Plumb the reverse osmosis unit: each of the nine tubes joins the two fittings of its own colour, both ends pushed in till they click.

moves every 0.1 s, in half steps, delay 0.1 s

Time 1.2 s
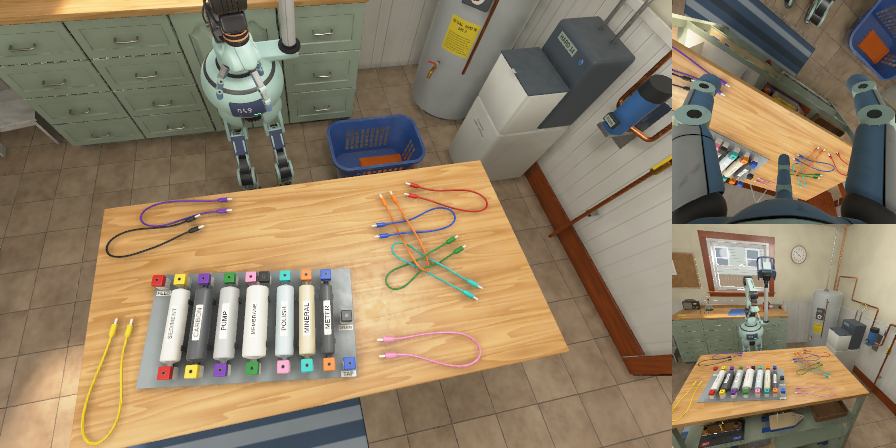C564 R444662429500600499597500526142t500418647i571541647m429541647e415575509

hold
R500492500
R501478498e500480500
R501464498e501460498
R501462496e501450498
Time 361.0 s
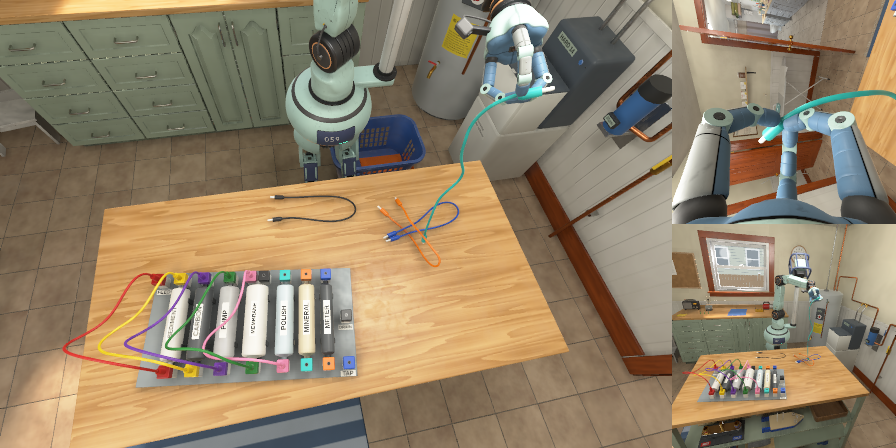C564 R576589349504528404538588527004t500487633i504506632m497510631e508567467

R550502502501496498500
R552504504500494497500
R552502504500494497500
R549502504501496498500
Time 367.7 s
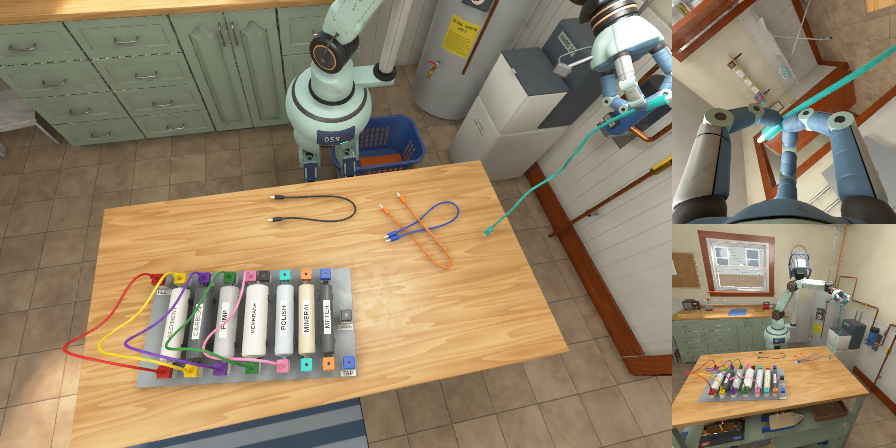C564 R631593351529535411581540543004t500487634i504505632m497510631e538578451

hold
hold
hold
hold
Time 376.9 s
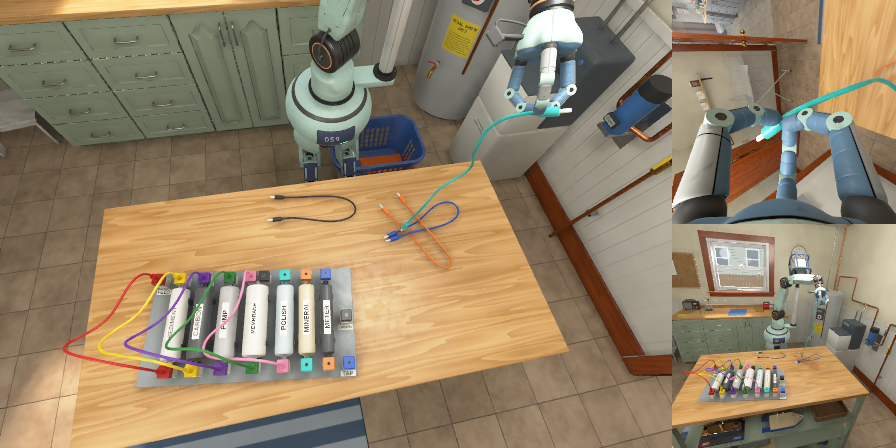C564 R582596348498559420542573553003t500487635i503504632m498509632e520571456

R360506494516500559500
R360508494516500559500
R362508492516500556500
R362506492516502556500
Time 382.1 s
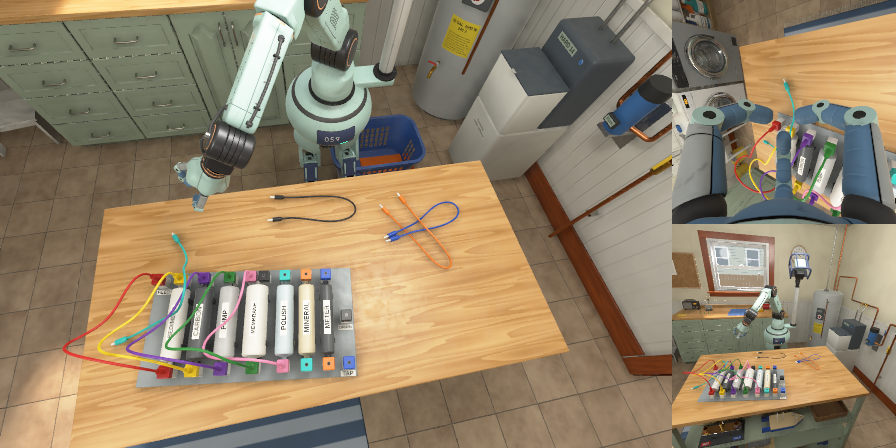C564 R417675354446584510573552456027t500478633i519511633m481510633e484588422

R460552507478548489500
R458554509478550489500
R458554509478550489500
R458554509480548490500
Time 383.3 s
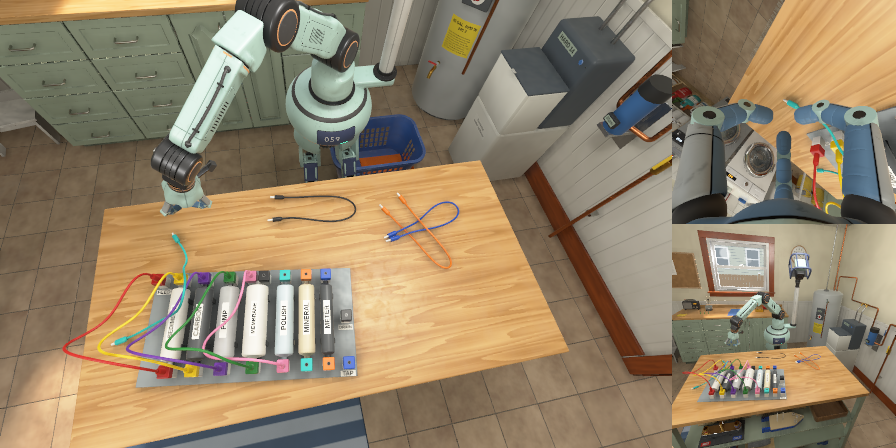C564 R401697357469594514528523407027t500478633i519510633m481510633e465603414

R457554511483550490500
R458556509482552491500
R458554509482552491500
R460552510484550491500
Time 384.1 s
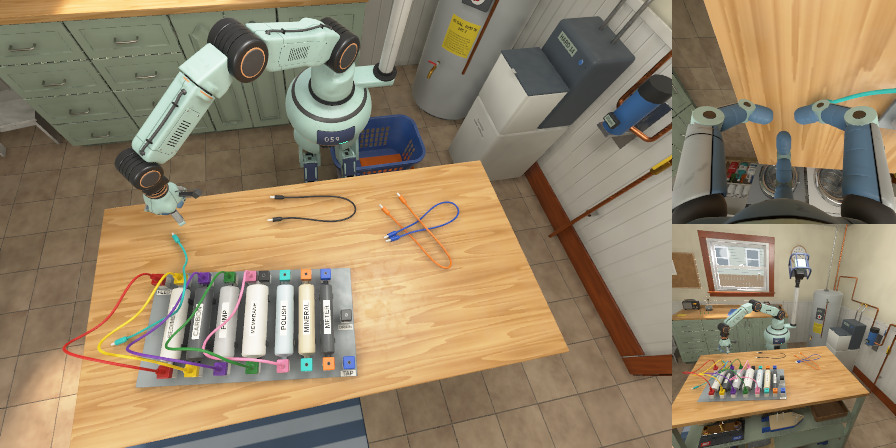C564 R385719361491599506461502408027t500478633i519510633m481510633e447621414

R490512503496512499500
R494504501497506500500
R497502500
hold
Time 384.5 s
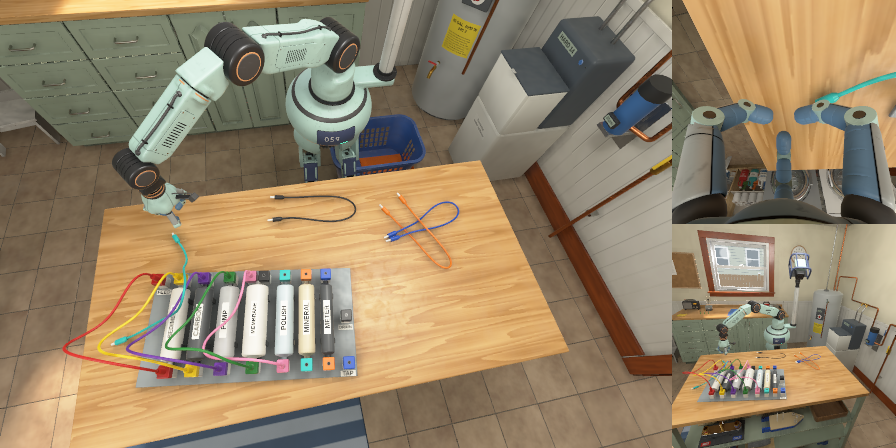C564 R383721361492600504453500412027t500478633i519510633m481510633e444624415

hold
R501502488496510495500
R499506477493520490500
R497510468488528486500
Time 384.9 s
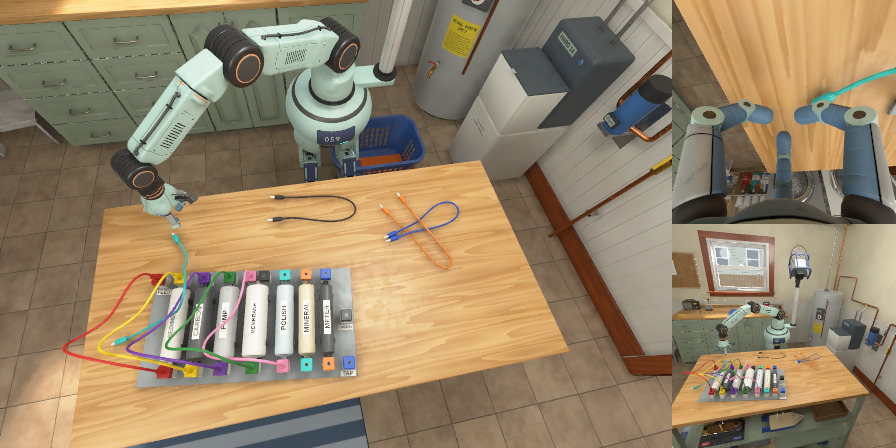C564 R383721359495600502449499414027t500478633i519510633m481510633e444625414

R497510460485534484500
R498510456483536483500
R498512456483536483500
R498518459485532484500
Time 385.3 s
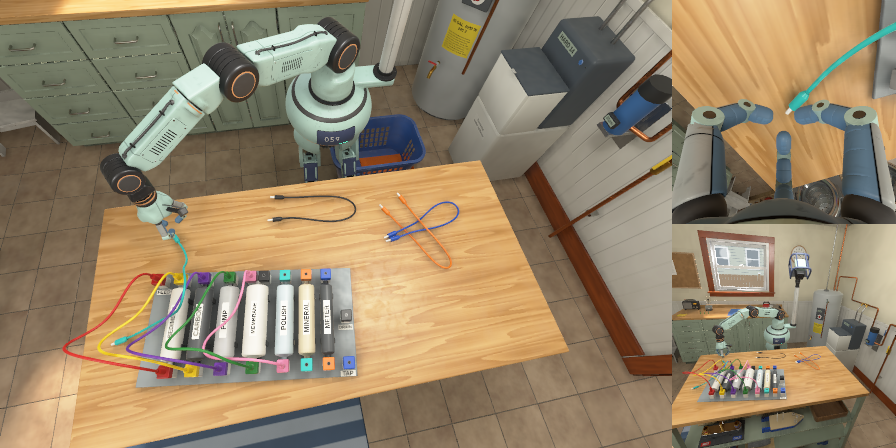C564 R383723350506599492429499430027t500478633i519510633m481510633e440635414

R499524467490522487500
R500524480493512492500
R499520492
R498514499
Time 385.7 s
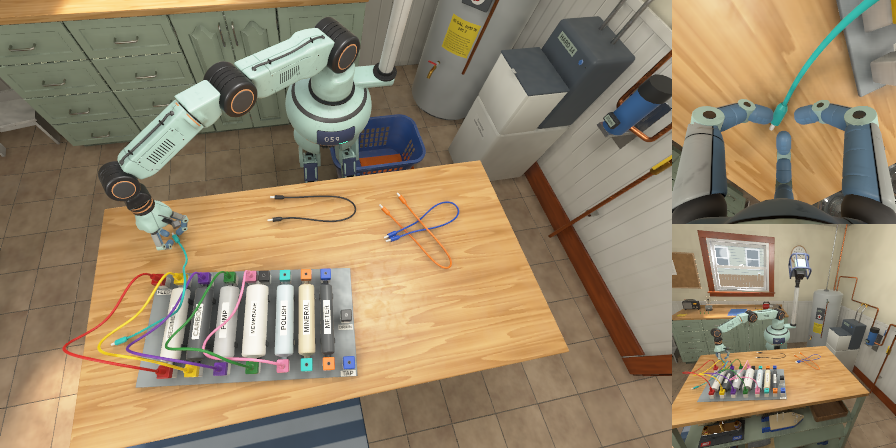C564 R383728344513598484420501441027t500478633i519510633m481510633e436647413

R499510502
hold
hold
hold
R500502500502500501500
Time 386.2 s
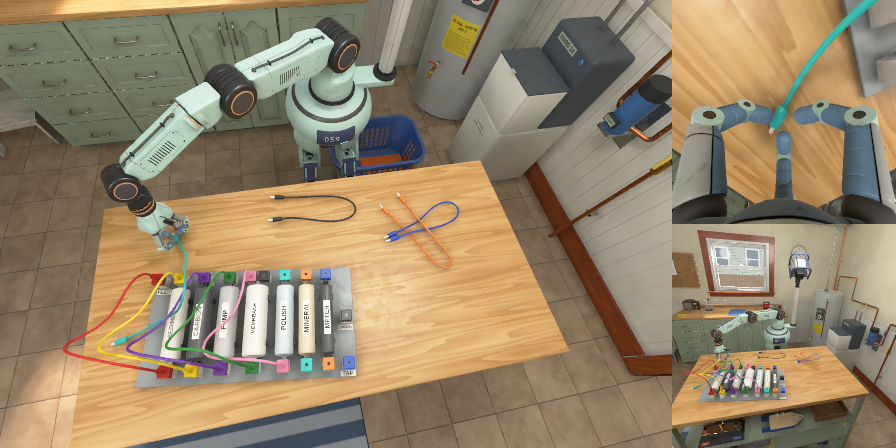C564 R383730344513598484420500440027t500478633i519510633m481510633e436649413

R500508500504498505500
R500512497505494506500
R501510498505496504500
R500512500
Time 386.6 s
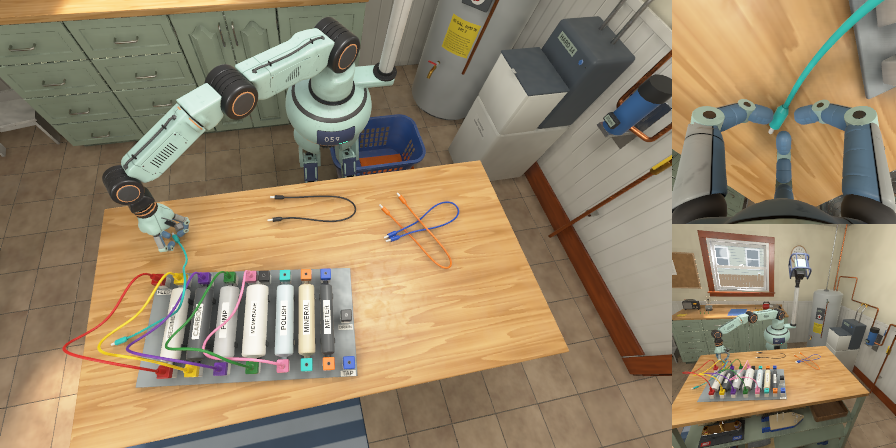C564 R383731344510599486421499439027t500478633i519510633m481510633e437650412

R500512500
R500510500
R500508500
R500508500
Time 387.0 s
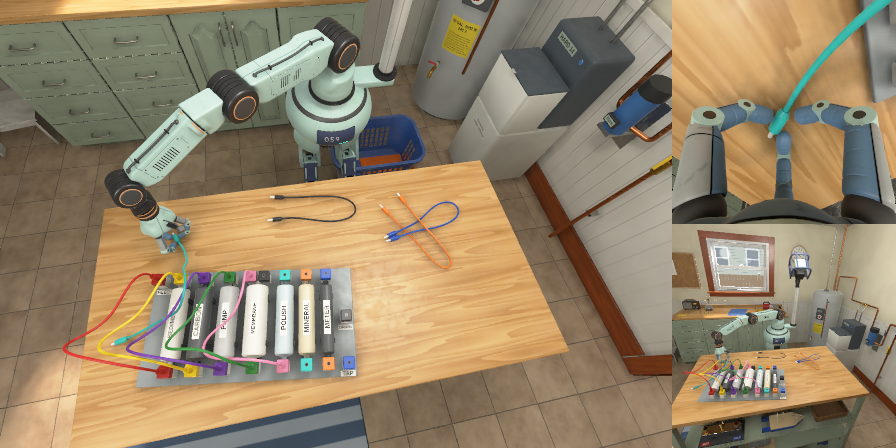C564 R383734344510599487421500439027t500478633i519510633m481510633e437652412

hold
hold
hold
Rt500505500i496498500m505498500
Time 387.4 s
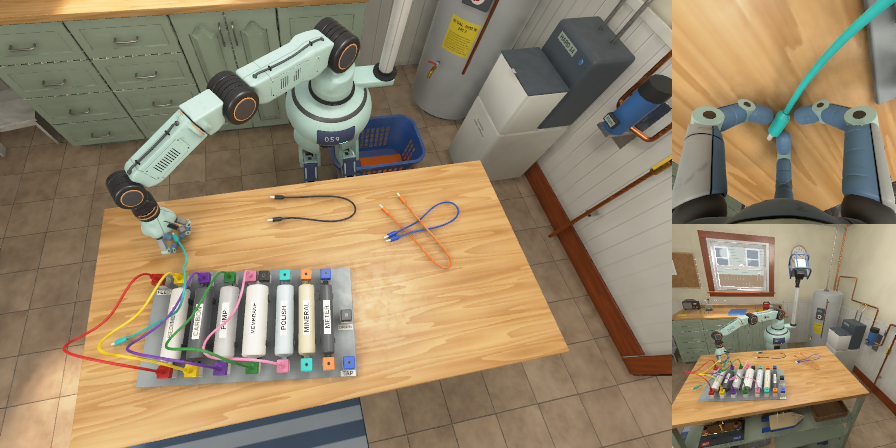C564 R383734344510599487421500439027t500478633i519510633m481510633e437653412

hold
Rt500505500i495498500m505497500
Rt500499500i495498500m500499500
Rt500501499i498499499m502498499
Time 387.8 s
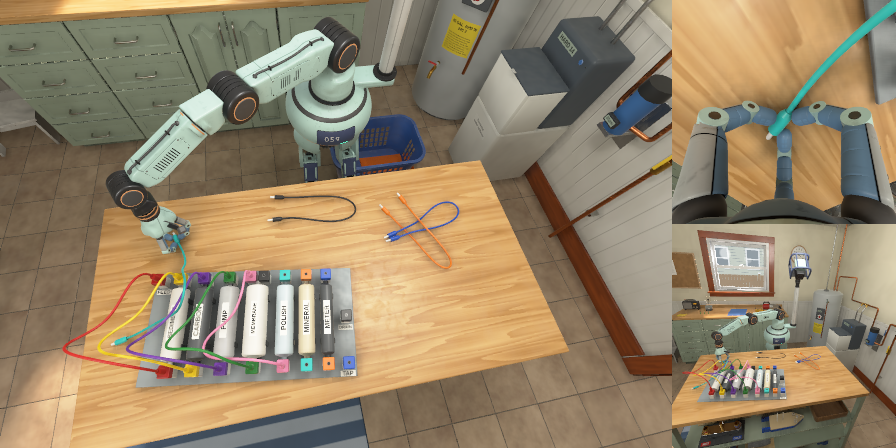C564 R383734344510599487421500439019t500482633i515509633m485509633e437653412

Rt500506496i492495494m509495494
Rt500512493i487492489m515492489
Rt500509494i490493492m510494492
Rt500510494i491493493m508493493
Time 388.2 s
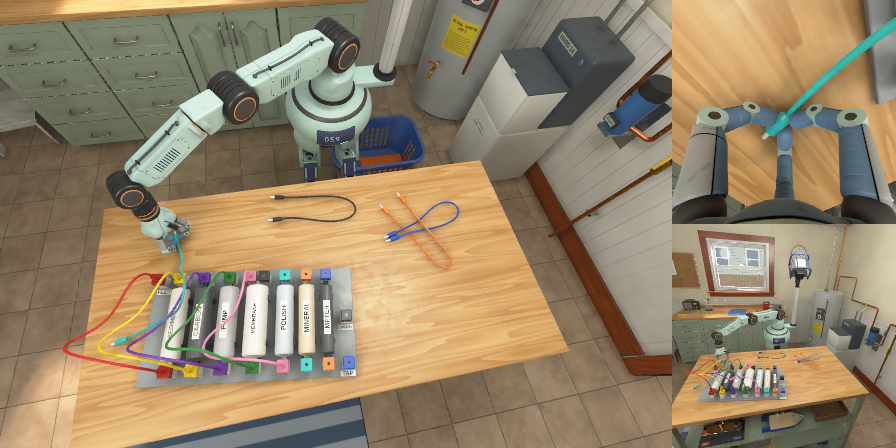C564 R383734344510599487421500439012t500483632i511508631m491508630e437653412

Rt500510495m506492494
Ri492492494
Ri492492494
hold
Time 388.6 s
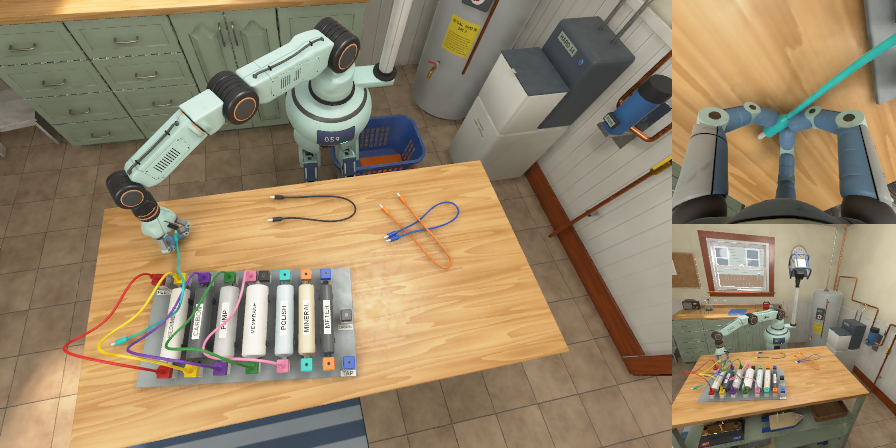C564 R383735344510599487421500439010t500484632i509508630m494508630e437653412

hold
Rt500511494i491492493m507492494
hold
hold
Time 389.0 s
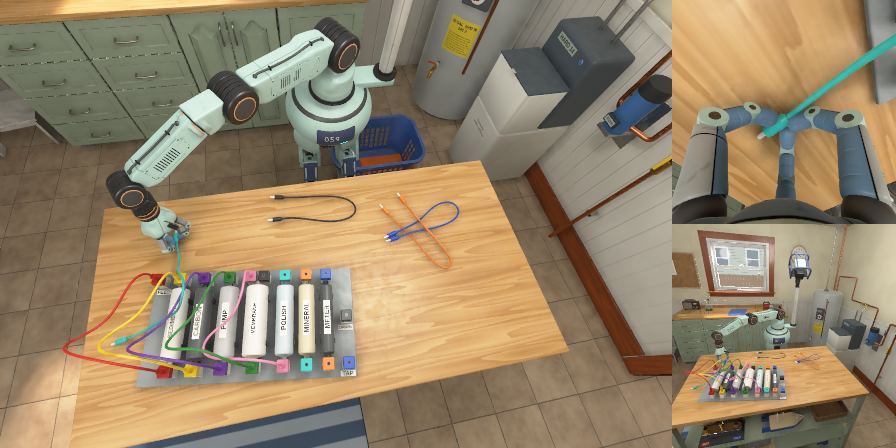C564 R383735344510599487421500439009t500484632i509508631m494508630e437653412

hold
hold
R500496500
R500488500
R500480500
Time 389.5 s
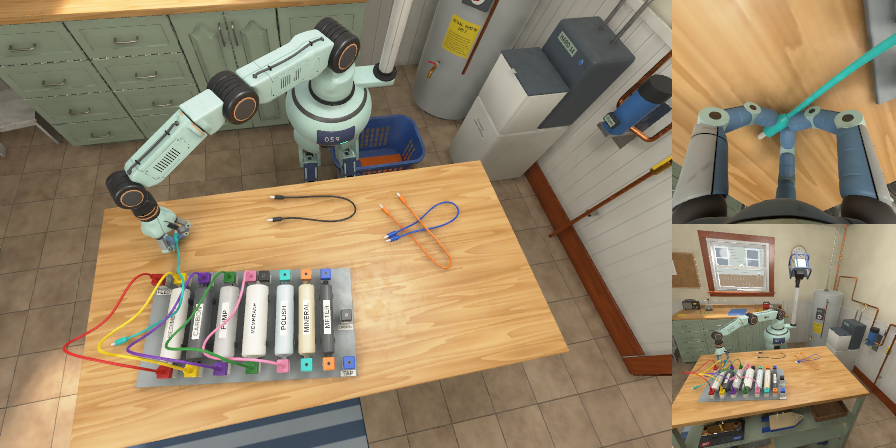C564 R383734344510599487421500439009t500484632i509508631m494509630e437652412

R500474500
R500466500
R500468500
R500482500
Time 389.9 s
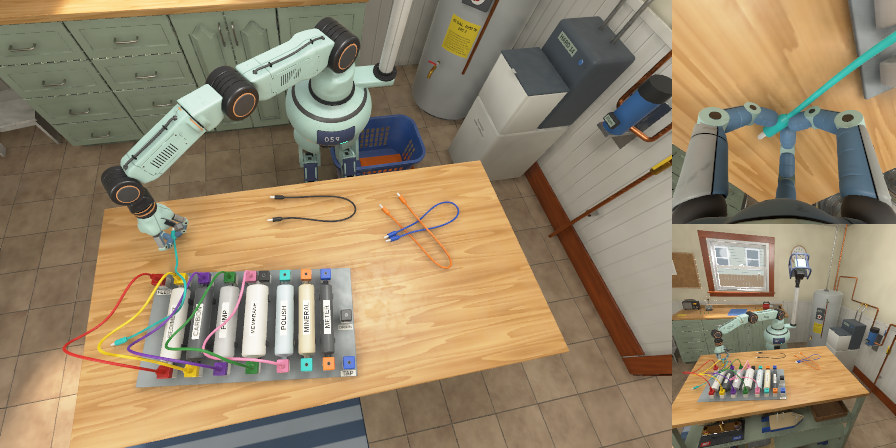C564 R383729344510599487421500439009t500484632i509508631m494509630e437649412

hold
hold
hold
hold
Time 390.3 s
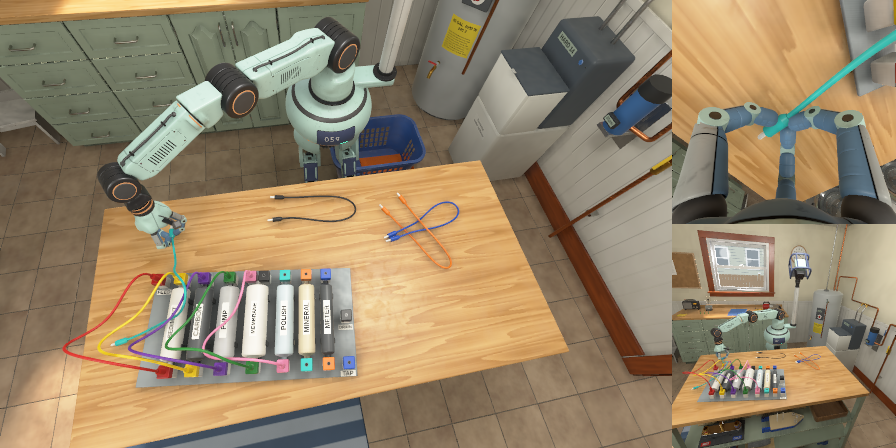C564 R383727344510599487421500439009t500484632i509508631m494509630e437647412

R511474496494506498500
R522446491488512496500
R532420487482518494500t500512493i490491491m507490492
R540408483480522490500t500511494i491491493m507491493
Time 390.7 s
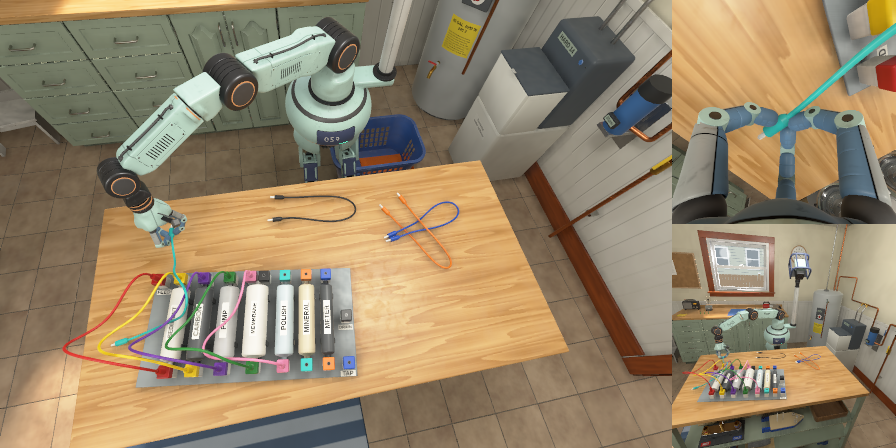C564 R385721343511598482418498442009t500484632i509508631m494509630e439638413

R543402482480522490500
R546402482479524492500
R549408481479522492500
R550410480480522490500
